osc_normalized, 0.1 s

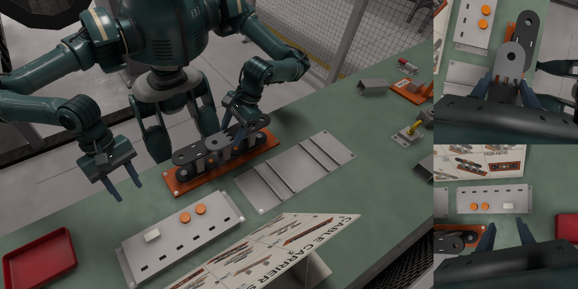R 469 -325 189, 38 9 -92, 21 -98 -1, 43. L 424 -4 150, 0 -38 -92, -100 0 -1, 58. Base. Camera 861 -312 746, -55 33 -77, 52 85 -1

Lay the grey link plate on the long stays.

[0.000, 0.000, 0.000, 0.000, 0.000, 0.000, 0.21, -0.059, -0.003, -0.013, 0.000, 0.000, 0.000, 0.17, 0.000, 0.000, 0.000]
